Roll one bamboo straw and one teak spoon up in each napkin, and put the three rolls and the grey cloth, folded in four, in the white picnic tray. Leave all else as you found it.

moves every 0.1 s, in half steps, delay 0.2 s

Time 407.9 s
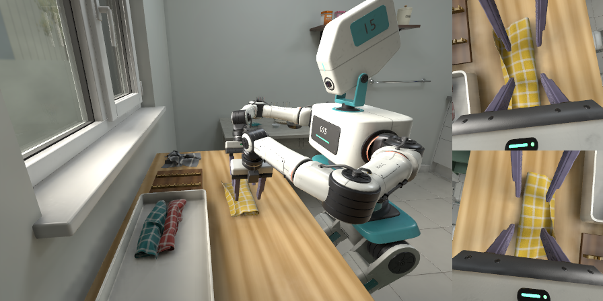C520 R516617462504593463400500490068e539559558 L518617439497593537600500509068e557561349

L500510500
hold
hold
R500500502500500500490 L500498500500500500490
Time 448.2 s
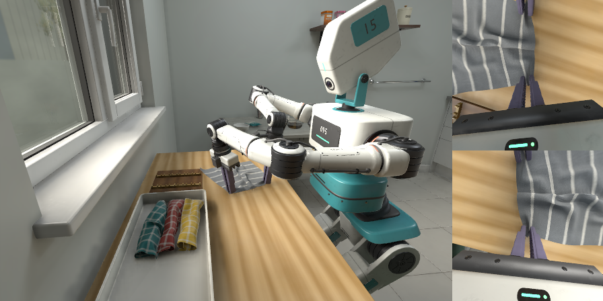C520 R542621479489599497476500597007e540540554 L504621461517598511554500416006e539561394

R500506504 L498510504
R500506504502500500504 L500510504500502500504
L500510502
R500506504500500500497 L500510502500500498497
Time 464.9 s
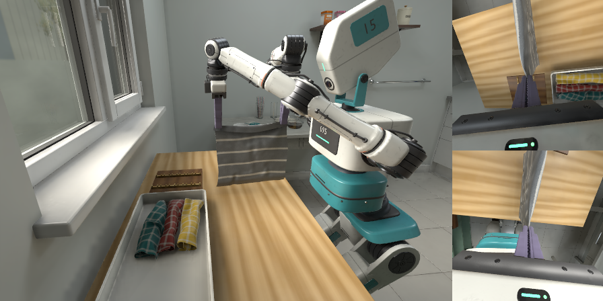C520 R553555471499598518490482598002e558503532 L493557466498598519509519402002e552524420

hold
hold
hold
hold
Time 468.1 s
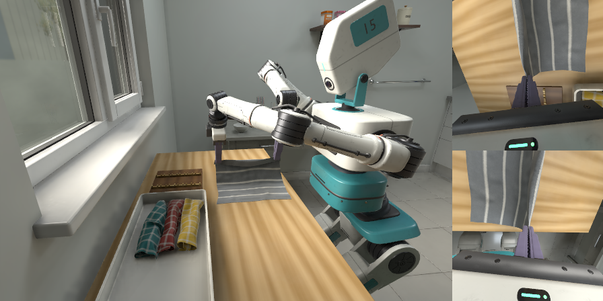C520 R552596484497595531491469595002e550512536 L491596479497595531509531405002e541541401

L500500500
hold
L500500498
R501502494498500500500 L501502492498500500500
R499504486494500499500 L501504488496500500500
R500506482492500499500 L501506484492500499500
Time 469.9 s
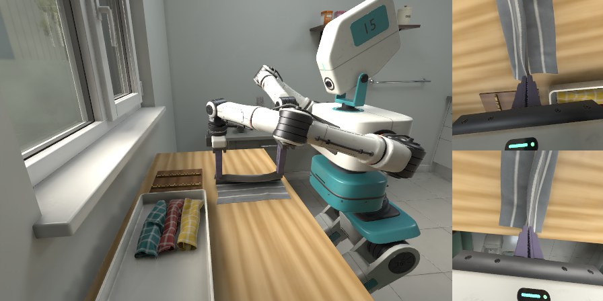C520 R552604468499599510490490599002e545517532 L492605462499599510510510401002e542540398

R503520468486500499500 L501520468488500499500
R503518472488500499500 L502518474488500499500
R502518478490500499500 L502518478490500499500
R499518484492500499500 L501518484492500499500
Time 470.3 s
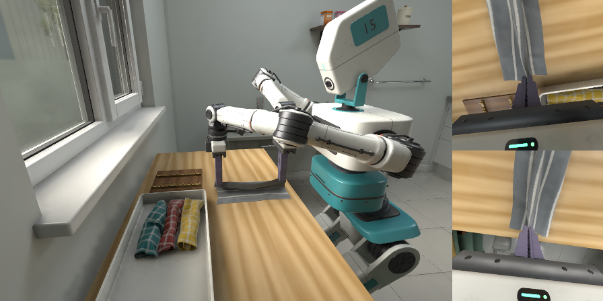C520 R553609460501600500490500600002e542521531 L492609454500600500510500400002e542541397

R501518488492500499500 L501518486494500499500
R501518490494500499500 L501518490494500499500
R501516492496500500500 L501516492494500499500
R501512494496500500500 L501514494
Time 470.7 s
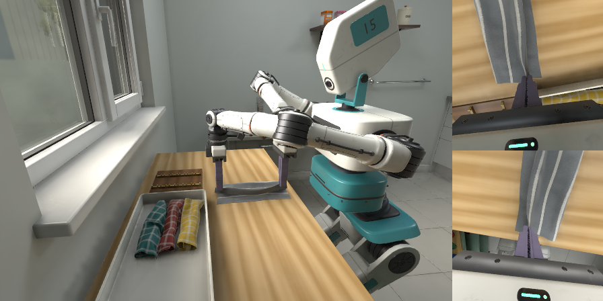C520 R553613455501600492490508599002e541523531 L493613449501600493510493401002e541542397

R500508496 L500510496498500500500
R500504498
hold
hold
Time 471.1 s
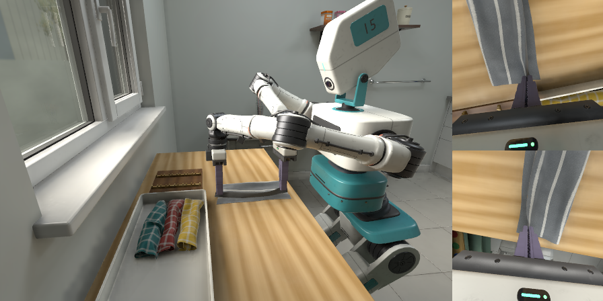C520 R553616454502599490490510599002e540525530 L493616448501600490510490401002e541543398

R500496498496500500500 L500496498498500500500
R501492494494500499500 L501492494494500499500
R501490492492500499500 L501488492492500499500
R501488492492500499500 L501486492490500499500
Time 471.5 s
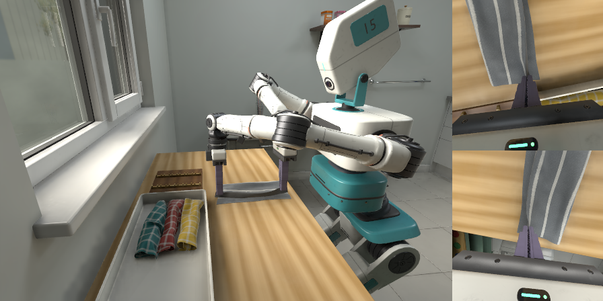C520 R553616453502599488490512599002e540525531 L493616447501599489510489401002e541543398

R501490492492500499500 L501490492492500499500
R501492490492500499500 L501494490492500499500
R501498490492500499500e503498506 L501498490492500499500
R501502492494500499500 L501502492494500499500
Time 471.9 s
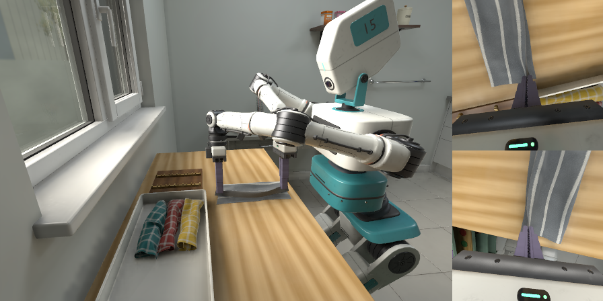C520 R553613451502598482491518598002e540525534 L493614446502598483509483402002e541542401

R501504492494500499500 L501504492494500499500
R501506492494500499500 L501506492494500499500
R501506494 L501506494
R500504496496500500500 L500504496498500500500
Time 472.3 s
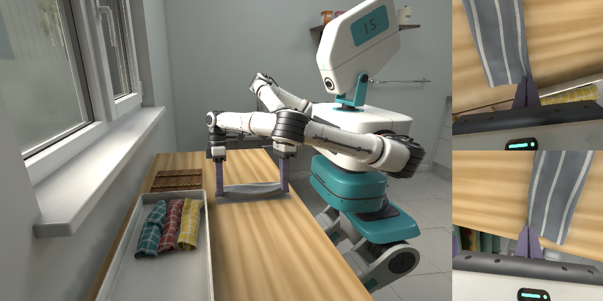C520 R554614450502598478491522597002e540525535 L493614444502598478509478403002e541542403

hold
hold
hold
hold
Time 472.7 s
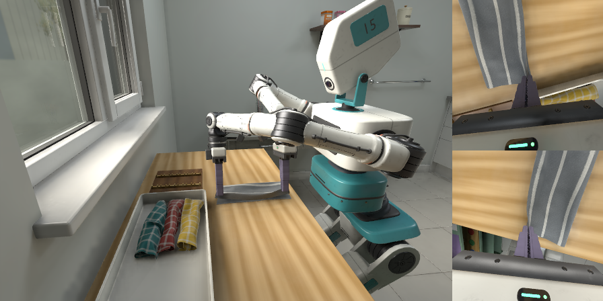C520 R554615449503597476491525596002e540526536 L493615443502597476509476403002e541542403

R500502500 L500502500
R500504500 L500504502
R500506502 L500506502
R500506504 L500508502
R500506504 L500506504
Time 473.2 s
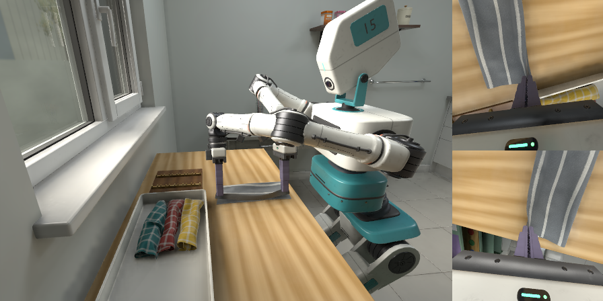C520 R554615449503597476491524596002e540526536 L493615443502597477509476403002e541542403

R500506504 L499506506
R499504508 L499504508
R499504510 L499504508
R499506508 L499504508
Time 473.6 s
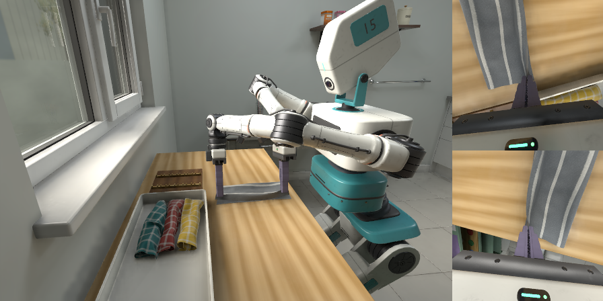C520 R554617450503597476491525596002e539527536 L493617444502597476509476403002e541543404

R499506508 L499506508
R499506508502500500500 L499506506
R499506508 L499506506
R499508506504500500500 L499508506502500500500
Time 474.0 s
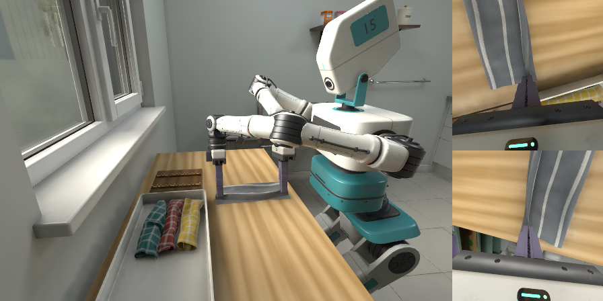C520 R553618452503597476491524596002e540528538 L493618446502597476509476403002e541544406

R499508506504500500500 L499508508504500500500
R499506506504500500500 L499506506504500500500
R500504504 L500504504504500500500
hold
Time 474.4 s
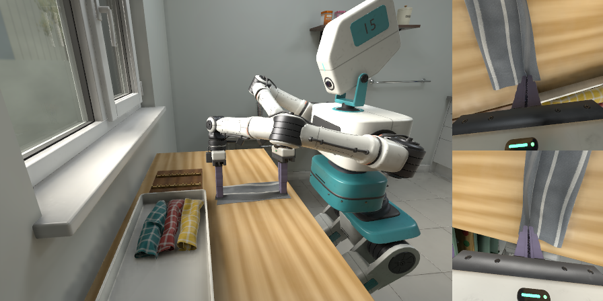C520 R553619453502598478490522597002e539528537 L493619447502598478509478403002e541545406

hold
hold
R500502500506500501500 L500502500504500500500
R500504500510500501500 L500504500510500501500
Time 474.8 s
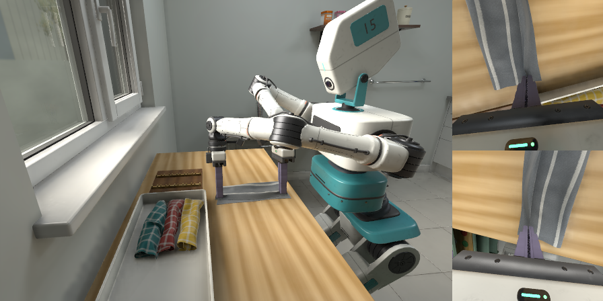C520 R553620453502598479490521597002e539528537 L493620448502598480509480403002e541545405

R500504500514500501500 L500504498514500501500
R502504500516500501500 L500504500516500501500
R500504498516500501500 L500506498514500501500
R500504498514500501500 L500506498514500501500
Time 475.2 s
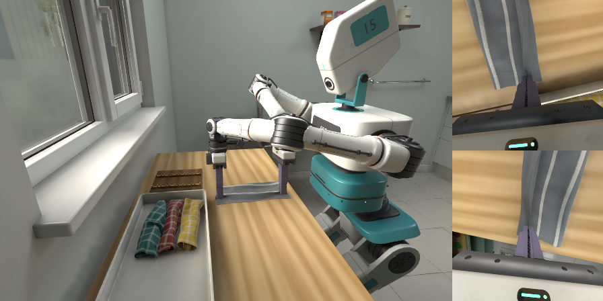C520 R553620454502599487490513599002e539527532 L493620448501599487509487401002e540545401

R500504498510500501500 L498506498512500501500e503496472
R500504498508500501510 L498506498510500501510
R502504498508500501506 L500506496506500501506
R500504498506500501508 L500508496504500500508
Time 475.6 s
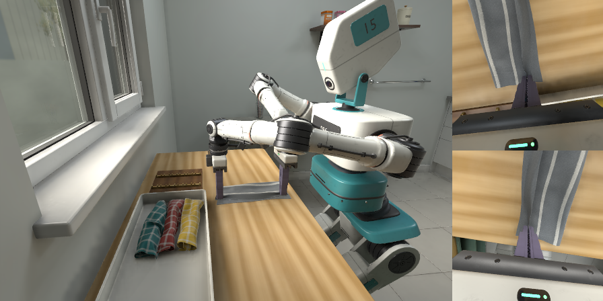C520 R553621453500600497490503599002e539525524 L493621448500600497509497400002e541545393

R500504496 L500508496
R500502496 L498504496
R500502496500500500504 L499504494
R501502494500500500509 L501504494500500500512
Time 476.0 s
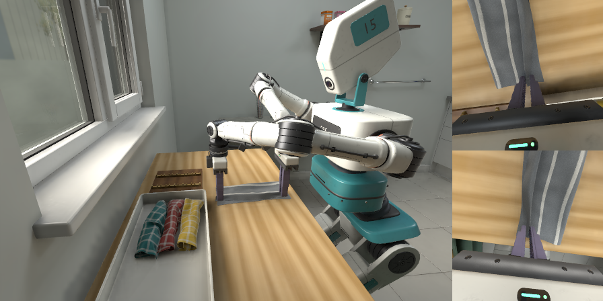C520 R554621453500600500490500600010e539524520 L493621447500600500509500400008e541545390

R501502494 L501504492
R501502494500500500504 L501504492500500500505
R501502494 L501504492
R501502494498500500503 L501504494500500498503
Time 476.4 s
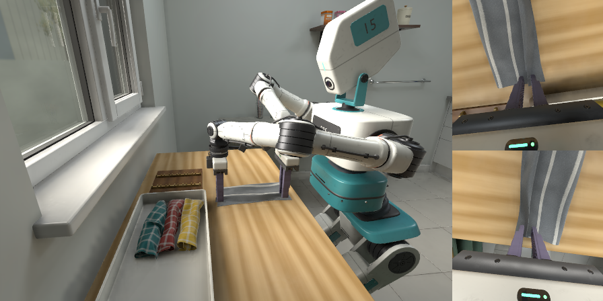C520 R554621452500600500490500600023e539524519 L493621446499600501509501400023e541545389

R500502496 L499504494
R500502496500500498503 L499504494498500500503
L501504494
R500502496500500500500 L501504494
